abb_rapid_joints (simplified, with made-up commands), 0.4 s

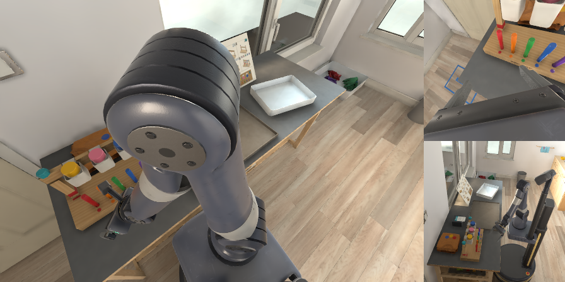R joints -52 20 133 7 -14 -3, 294 289 195, 43 50 -75, 75 -66 -2, 110. Torso joints 527. Base. Camera 3 116 784, 51 -31 -80, -52 -86 0
MoveAbsJ [-52.0,19.8,132.5,6.7,-13.6,-3.1], v10, fine, tool0;
g_MoveTo 110.0;
Set_torso [527.4];
Set_base [0.0,0.0,0.0];

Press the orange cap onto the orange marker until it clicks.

Stop;
